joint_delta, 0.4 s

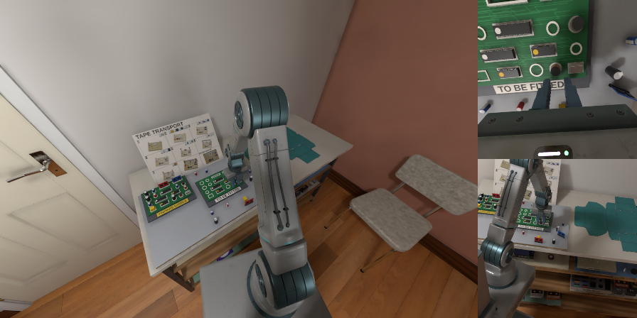R joints 0 31 1 118 -1 30 -16, 503 6 60, 1 0 -100, 29 -96 0, 22. Torso joints 511. Base. Camera 4 128 727, 70 -20 -69, -27 -96 0

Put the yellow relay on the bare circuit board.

R535427494637504442483504 B500500500
